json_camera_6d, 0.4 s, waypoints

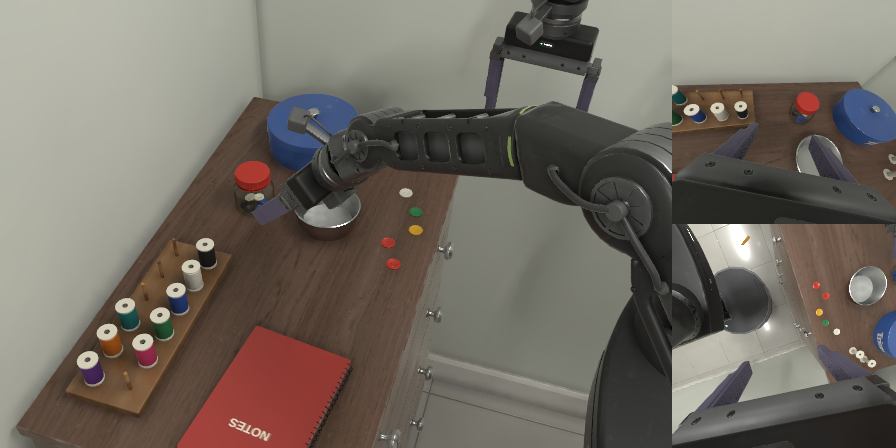R 279 -151 1023, -1 73 69, -91 -29 30, 110. L -76 -39 1067, -50 23 84, 64 -56 53, 86. Camera 833, 1 -72 -69
{"right": {"position": [0.279, -0.151, 1.023], "rotation": [-0.420, 0.623, -0.660, -0.908, -0.292, 0.301], "gripper": 0.110}, "left": {"position": [-0.076, -0.039, 1.067], "rotation": [-0.590, -0.798, -0.127, 0.637, -0.556, 0.534], "gripper": 0.086}}

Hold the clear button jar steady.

{"right": {"position": [0.279, -0.150, 1.023], "rotation": [-0.806, 0.404, -0.433, -0.592, -0.558, 0.581], "gripper": 0.110}, "left": {"position": [-0.087, -0.068, 1.125], "rotation": [-0.429, -0.873, -0.234, 0.705, -0.485, 0.517], "gripper": 0.086}}
